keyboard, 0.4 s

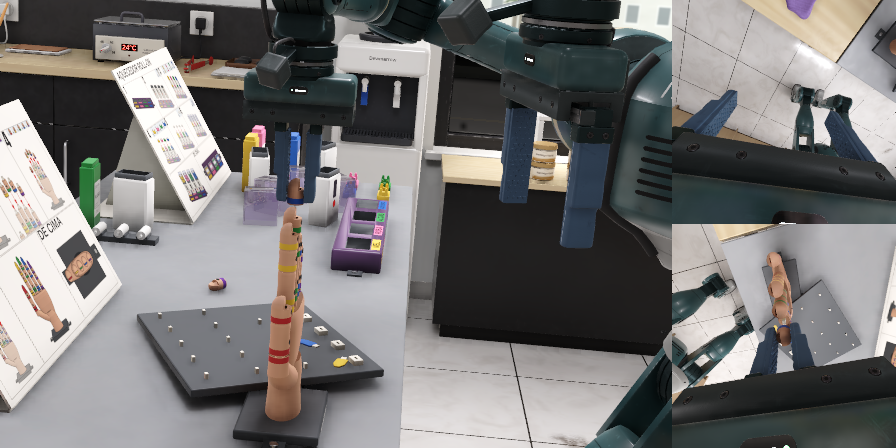R -25 256 1056, 1 100 0, -100 1 7, 17. L 164 180 739, 0 100 0, -19 0 98, 110. Base. Camera 512, 2 27 96, 100 -7 0

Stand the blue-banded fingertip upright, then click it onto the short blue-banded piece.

R> a1 f21 x17
